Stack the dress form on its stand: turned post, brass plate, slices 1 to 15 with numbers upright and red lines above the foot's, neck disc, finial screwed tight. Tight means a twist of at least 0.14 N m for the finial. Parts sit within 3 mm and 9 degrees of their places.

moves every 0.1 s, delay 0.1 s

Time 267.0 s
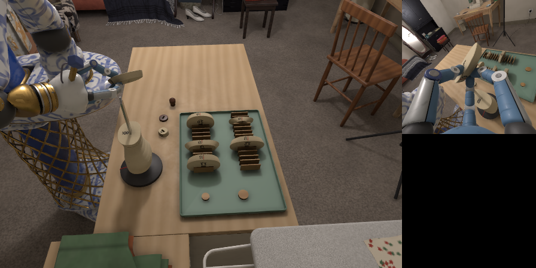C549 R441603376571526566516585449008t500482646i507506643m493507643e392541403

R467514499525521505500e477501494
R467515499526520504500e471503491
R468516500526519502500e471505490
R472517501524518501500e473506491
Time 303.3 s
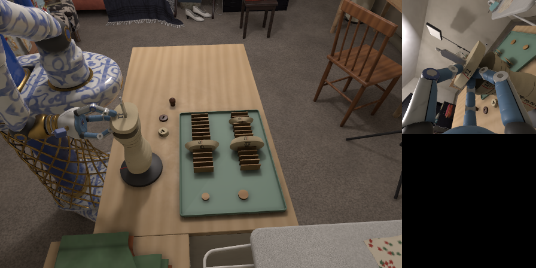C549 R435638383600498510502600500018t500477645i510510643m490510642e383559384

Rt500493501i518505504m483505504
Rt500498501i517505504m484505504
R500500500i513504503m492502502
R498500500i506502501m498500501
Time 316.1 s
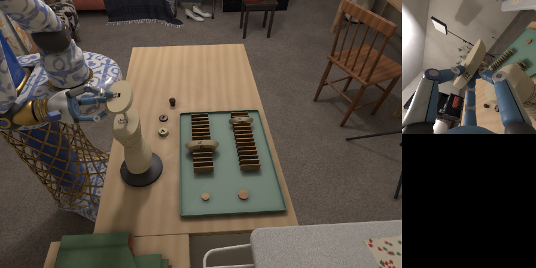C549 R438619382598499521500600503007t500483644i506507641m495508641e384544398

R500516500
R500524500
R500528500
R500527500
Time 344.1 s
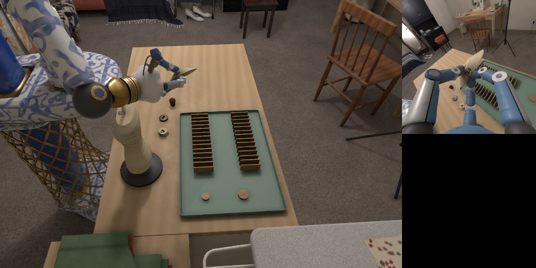C549 R479608392571526566524578443007t500484645i506508642m495508642e396543402

R478490487522525505500e475487511
R478491488523524504500
R478491488523524502500
R479491488523525501500
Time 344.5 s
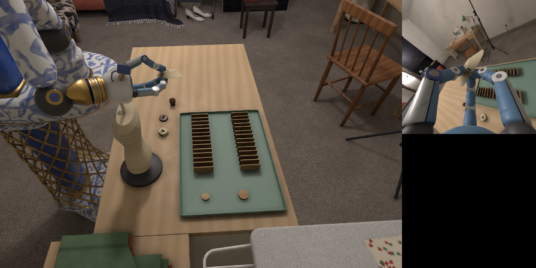C549 R470603386591511541503595468007t500484645i506508642m495508642e387537408

R479491488524524500500
R480495489521522498500
R484500491517518498500
R490504494512512499500
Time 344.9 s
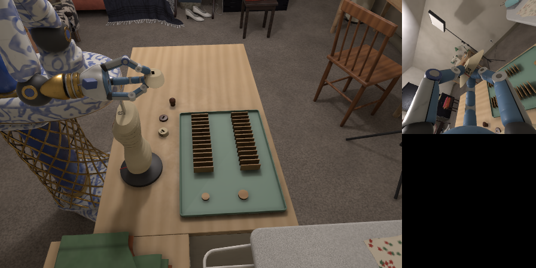C549 R462602381599501513499600497007t500484645i506508642m495508642e382533414

R496506497506506500500
R499505499
hold
R500501500
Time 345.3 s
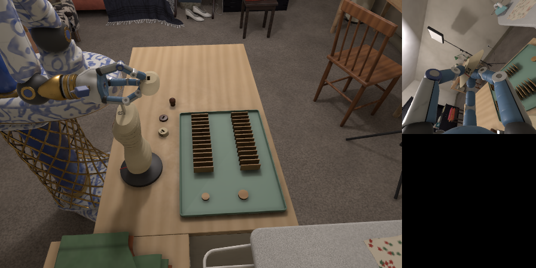C549 R461603380599501510499600500007t500484645i506508642m495508642e382534414

hold
hold
B496500500
B485502499
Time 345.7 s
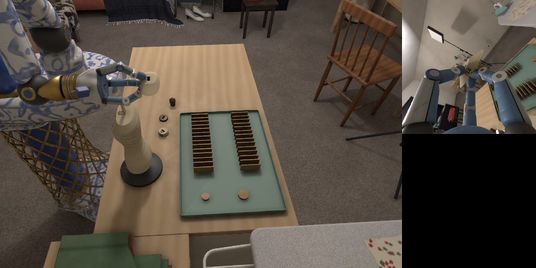C549 R461604380599501510499600500007t500484645i506508642m495508642e381534413

B471505498
B458507497
B450508496
B446509496
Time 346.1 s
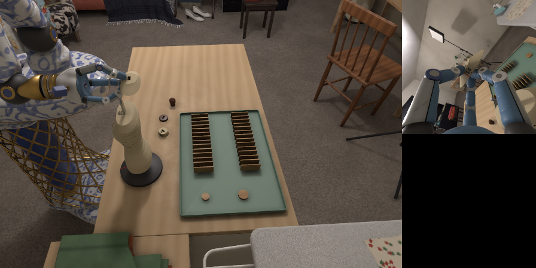C549 R440603380600501509499600500007t500484645i506508642m495508642e364534414

B449508496
B457507497
B470505498
B485503499
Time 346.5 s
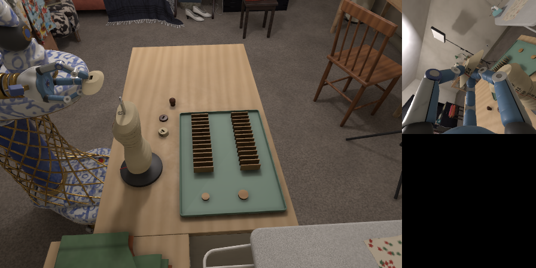C549 R424603381600501508499600500007t500484645i506508642m495508642e345534416

hold
hold
hold
R499499500
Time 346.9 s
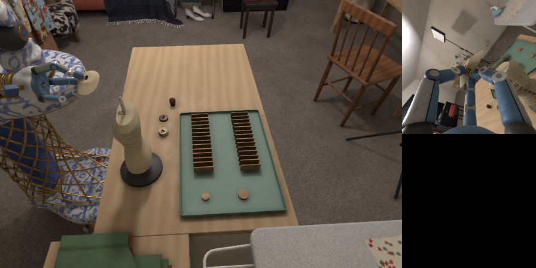C549 R423603381600501508499600500007t500484645i506508642m495508642e344534416

hold
hold
hold
R505503500
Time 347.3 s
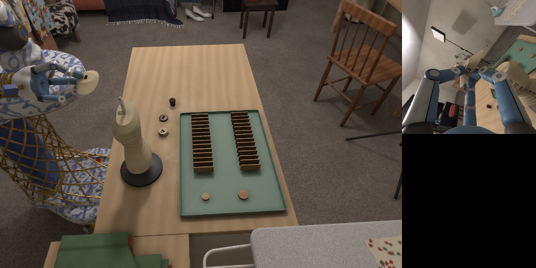C549 R423603381600501508499600500007t500484645i506508642m495508642e344534416

R511508501
R520514502
R526519503
R527519502
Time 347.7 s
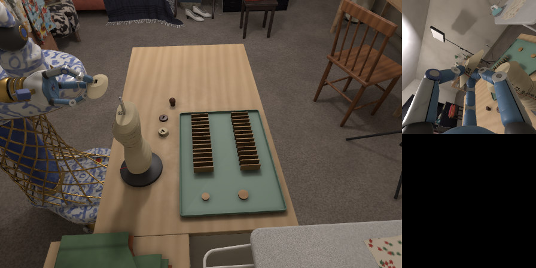C549 R431609382600501509499600500007t500484645i506508642m495508642e348537410

R525516502
R517510502
R509505501
hold
